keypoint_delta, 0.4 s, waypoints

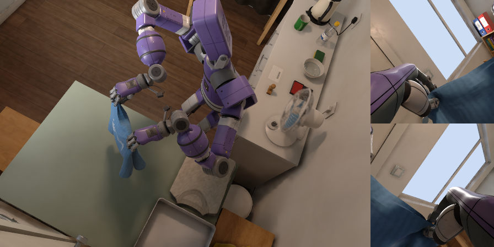R -102 1178 588, -46 87 -20, -79 -50 -36, 1, tips 18 33 124, 22 50 125, 4 48 126, -13 47 122. L -21 1178 409, -46 87 -20, 79 50 36, 0, tips 19 -44 121, 26 -60 126, 4 -59 126, -13 -53 122. Base. Camera 2426, 15 91 40, 99 -16 0

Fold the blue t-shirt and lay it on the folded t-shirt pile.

R500500500496498499503502502t501534485i496478488m502488493r500500500 L500500500496498499503503502t501476487i494521491m501513494r500501500 B498500505
